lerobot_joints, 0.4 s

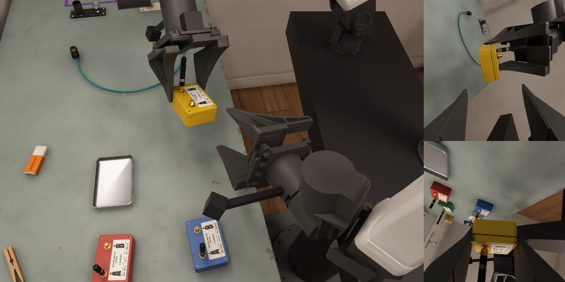R joints 15 25 91 61 40 -102, 416 -96 127, -18 74 -65, -90 -39 -20, 55. L joints 42 17 161 -78 67 -109, 347 3 143, 41 -90 -15, -18 -25 95, 75. Camera 381 296 559, -2 -56 -83, -100 2 1
{"right_j1.pos": 15.5, "right_j2.pos": 25.3, "right_j3.pos": 91.2, "right_j4.pos": 61.0, "right_j5.pos": 40.4, "right_j6.pos": -102.2, "right_grip.pos": 73, "left_j1.pos": 42.2, "left_j2.pos": 16.8, "left_j3.pos": 160.9, "left_j4.pos": -78.0, "left_j5.pos": 67.1, "left_j6.pos": -109.1, "left_grip.pos": 100}

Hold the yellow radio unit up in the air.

{"right_j1.pos": 15.5, "right_j2.pos": 25.3, "right_j3.pos": 91.2, "right_j4.pos": 61.0, "right_j5.pos": 40.4, "right_j6.pos": -102.3, "right_grip.pos": 59, "left_j1.pos": 45.9, "left_j2.pos": 25.8, "left_j3.pos": 149.6, "left_j4.pos": -77.4, "left_j5.pos": 71.2, "left_j6.pos": -105.1, "left_grip.pos": 93}
